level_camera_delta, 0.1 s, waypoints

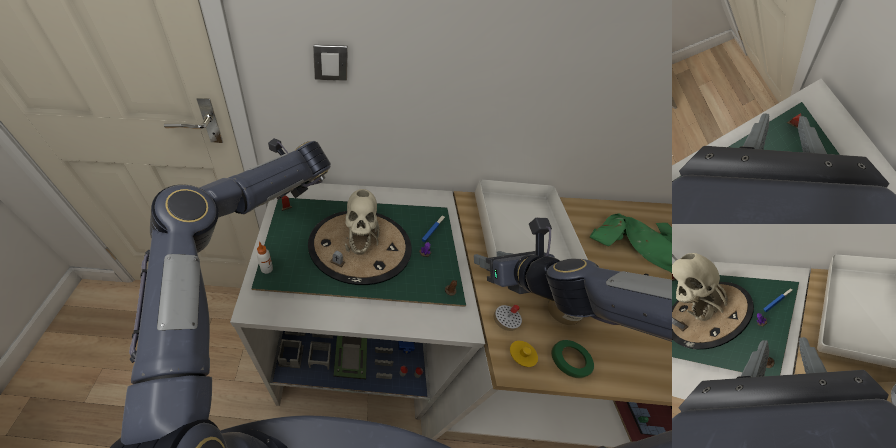R 339 589 426, -13 67 73, 99 0 17, 44. L -159 628 690, -47 78 42, 67 0 74, 42. Base. Head 6 48. Camera 745, 0 74 67, 100 0 0

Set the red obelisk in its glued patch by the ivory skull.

R500500499500502500500 L523527518500484499500 B500500500 E498500
